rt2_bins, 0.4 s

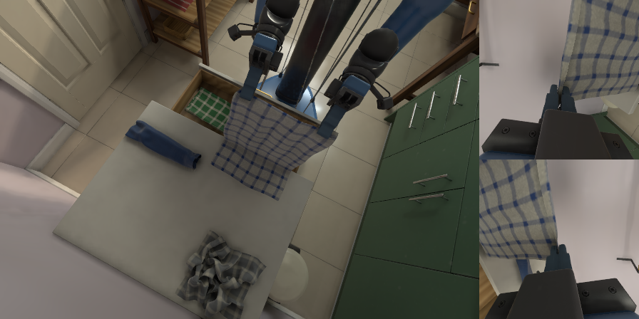R 551 -86 1071, 92 9 -37, 37 4 93, 3. L 549 116 1070, 93 -8 -37, -37 3 -93, 9. Base. Camera 845 3 1521, -30 -6 -95, -45 89 8

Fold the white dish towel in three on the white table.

0 115 128 112 128 130 126 242 116 128 112 128 128 128 241 128 128 128
